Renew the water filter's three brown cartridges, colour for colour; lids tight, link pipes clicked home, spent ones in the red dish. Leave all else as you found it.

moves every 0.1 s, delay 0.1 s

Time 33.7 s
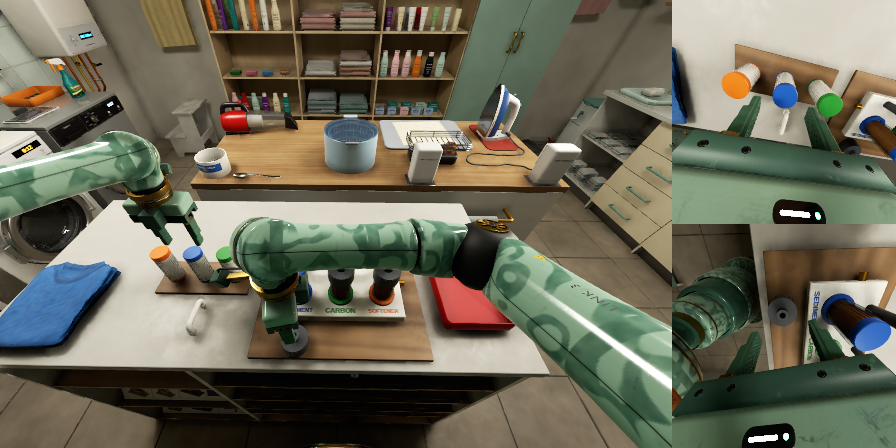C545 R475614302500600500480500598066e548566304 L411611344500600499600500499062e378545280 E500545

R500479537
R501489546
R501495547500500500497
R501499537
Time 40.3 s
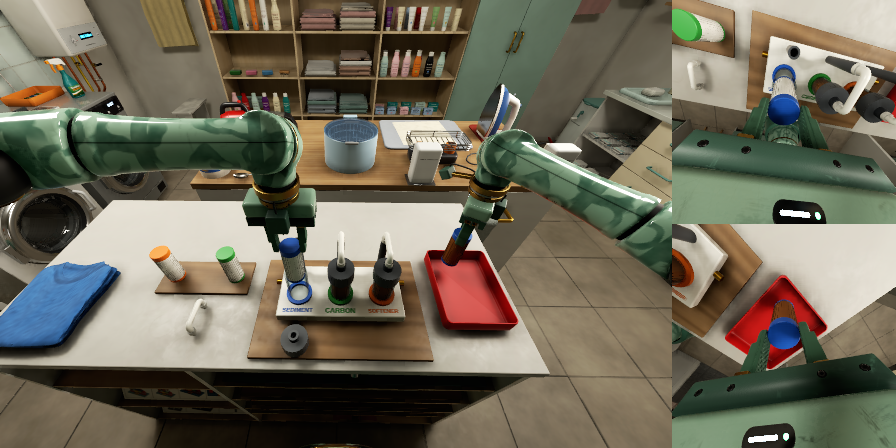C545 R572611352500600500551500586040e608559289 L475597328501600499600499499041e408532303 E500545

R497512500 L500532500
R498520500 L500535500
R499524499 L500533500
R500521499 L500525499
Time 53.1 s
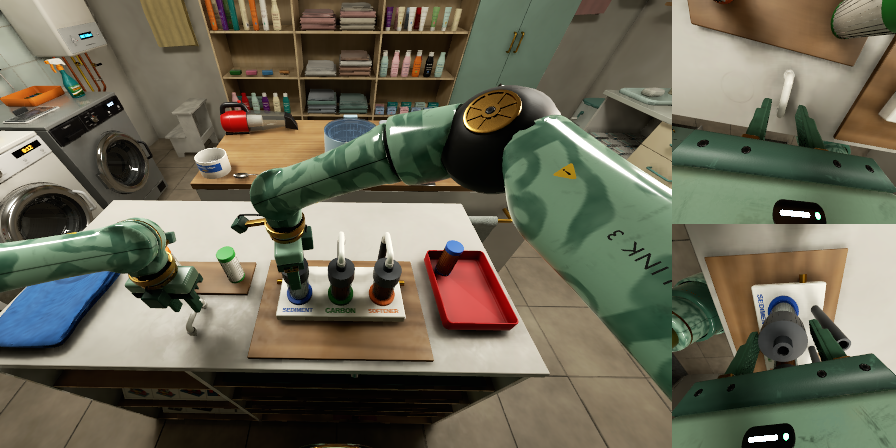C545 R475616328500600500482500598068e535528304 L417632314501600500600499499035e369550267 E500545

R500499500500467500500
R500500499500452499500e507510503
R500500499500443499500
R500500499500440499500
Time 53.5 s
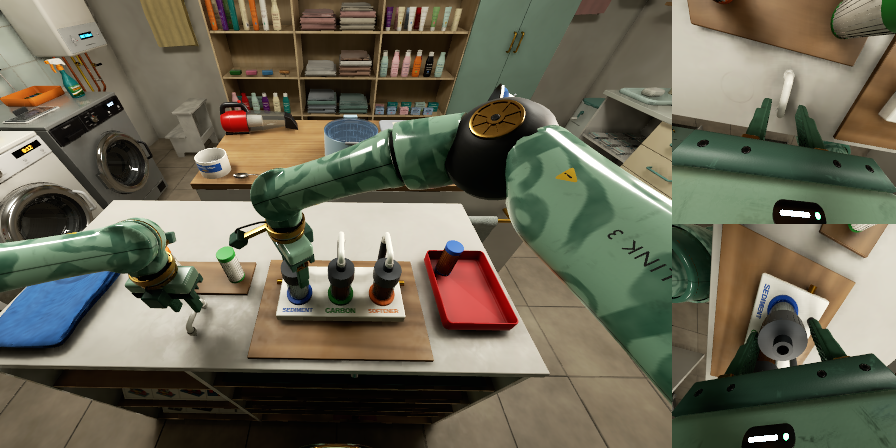C545 R475616328500600501435499576068e537530305 L417632314501600500600499499035e369550266 E500545

R501500500500440500500
R501500500500439500500
R501500500500440499500
R500501499500439499500
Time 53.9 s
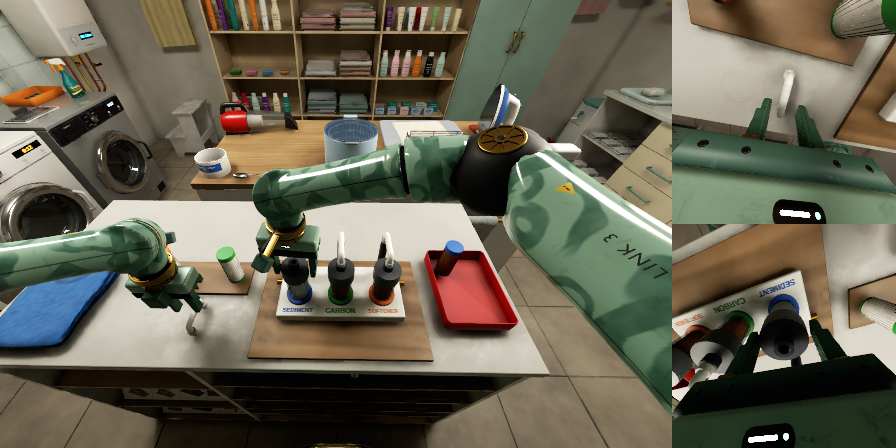C545 R475616328499600501400499498068e541537307 L417632314501600500600499499035e369550266 E500545

R500501499500439499500e503513501
R500500499500440499500
R500499499500439499500
R500500499499439500500
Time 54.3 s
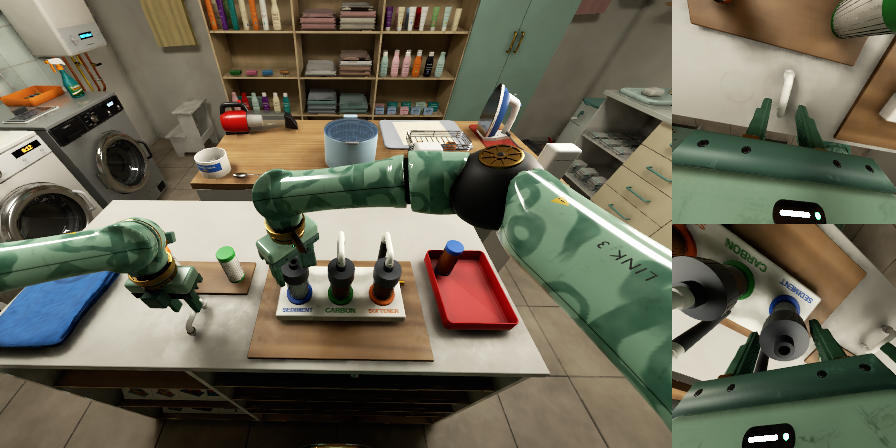C545 R475616328500600501438500421068e542543307 L417632314501600500600499499035e369550266 E500545

R500500499499440500500
R501500500500440500500
R501500500500439499500
R500500500500439499500
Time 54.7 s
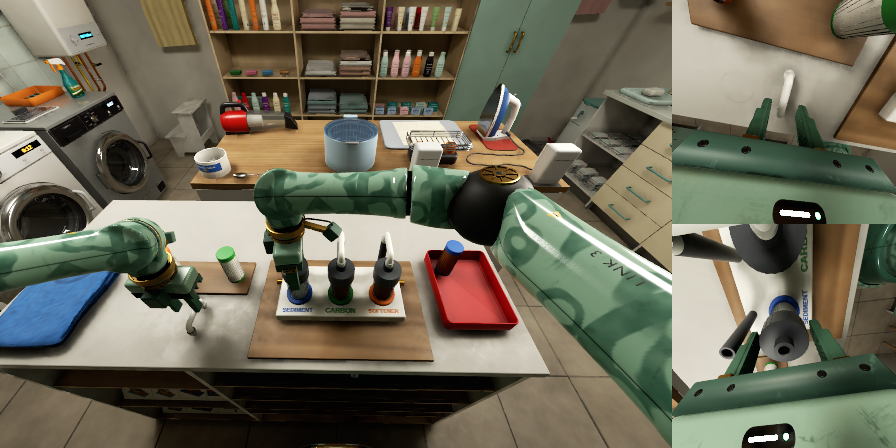C545 R475616328499600500522500402068e544549307 L417632314501600500600499499035e369550266 E500545

R499500499500439500500
R500500499500439500500
R501500499500439500500
R501500500500439500500e500508498
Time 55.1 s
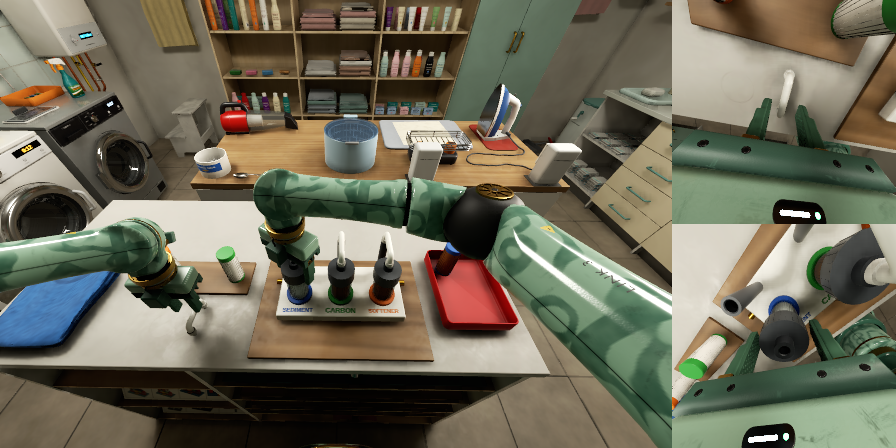C545 R475616328500600500590500456068e544555306 L417632314501600500600499499035e369550266 E500545

R500500500500440500500
R499500499500439500500
R500500499500440500500
R500500499500439500500
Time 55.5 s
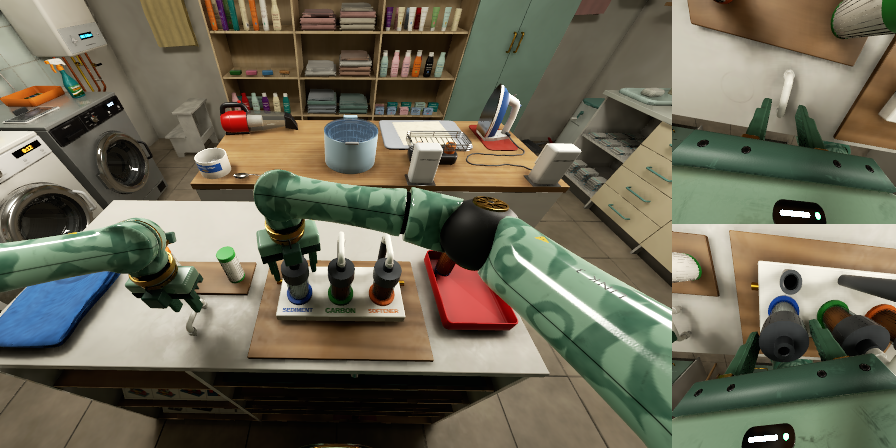C545 R475616328500600500591500542068e544559305 L417632314501600500600499499035e370550267 E500545

R501500500500440500500
R500500499500439500500
R500500499500441500500
R500500500500447500500
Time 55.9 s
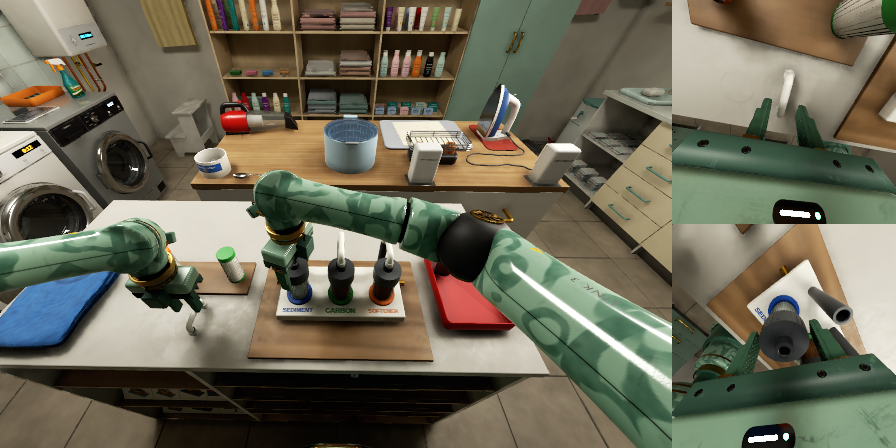C545 R475616328499600500525500597068e544564304 L417632314501600500600499499035e370550267 E500545

R500500500500457500500
R501500500500475500500
R500499499500491500460
R500499499500499500460
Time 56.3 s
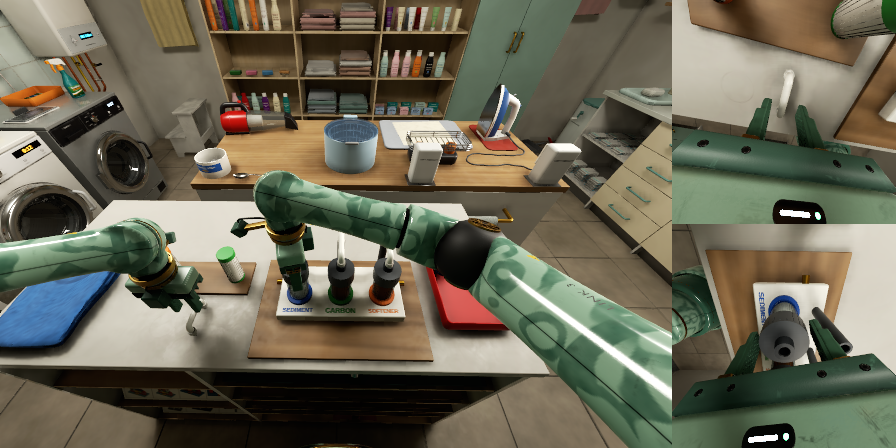C545 R475616328499600500475499597064e543567303 L417632314501600500600499499035e370550267 E500545

R500499499500500500490
R500499499500500500490
R500499499500503500490
R500499499500516500500
R500499499500531500500
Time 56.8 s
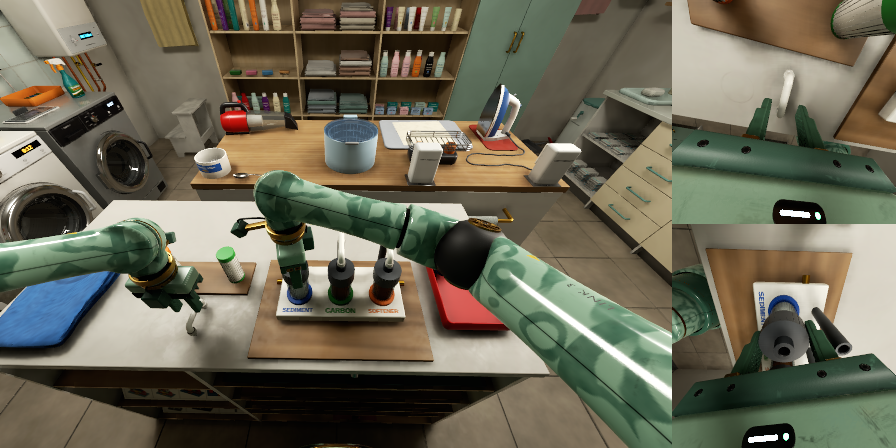C545 R475616328499600500476499597057e543567303 L417632314501600500600499499035e369550266 E500545

R500499499500546500500
R500499499500554500500
R500499500501557500500
R500499500501558500500
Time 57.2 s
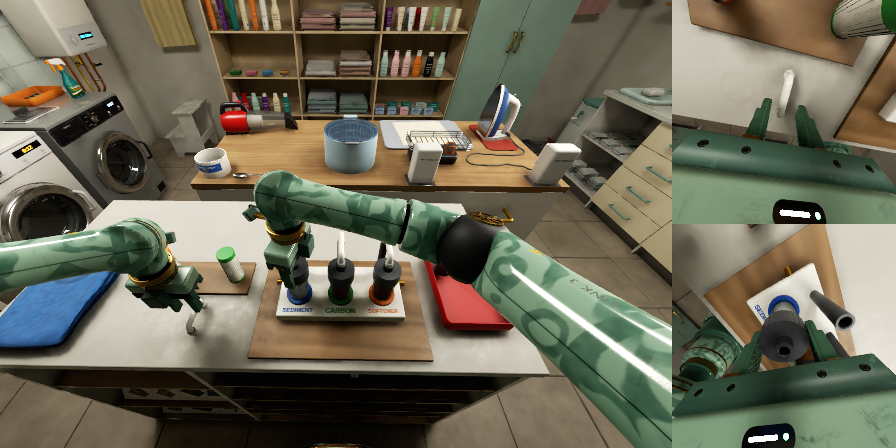C545 R475616328499600500535500594057e544564304 L417632314501600500600499499035e369550267 E500545

R500499500501559500500
R500499500501559500500
R500499500501559500500
R500499500501558500500
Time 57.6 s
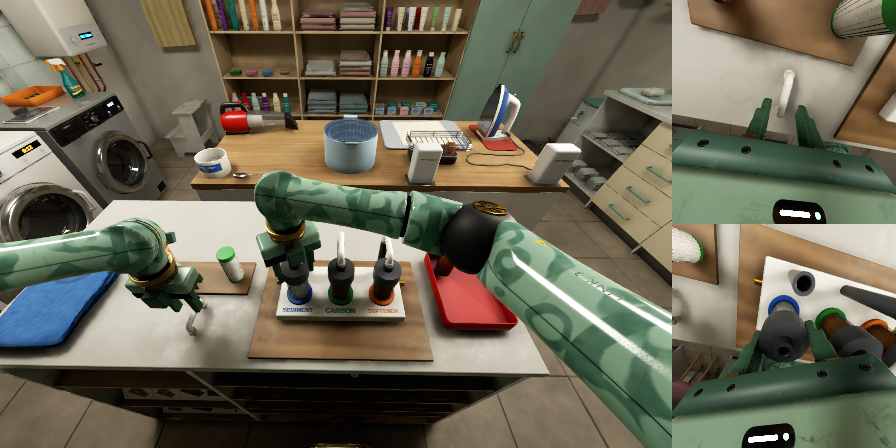C545 R475617328499600500593501536057e544560305 L417632314501600500600499499035e370550267 E500545

R500499500501558500500
R500499500501559500500e500486503
R501499500501559500500
R501499500501558500500
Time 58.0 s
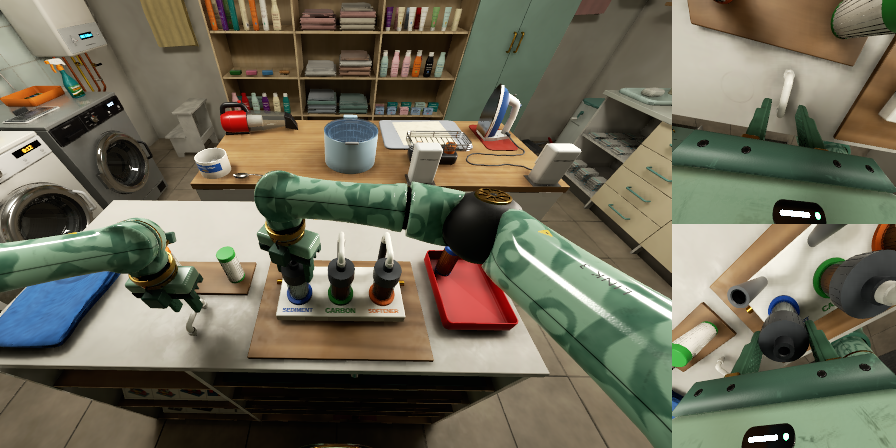C545 R475617328499600500588501453057e544556306 L417632314501600500600499499035e370550267 E500545

R501499500501558500500
R501499500501558500500
R501499500501558500500
R501499500501559500500
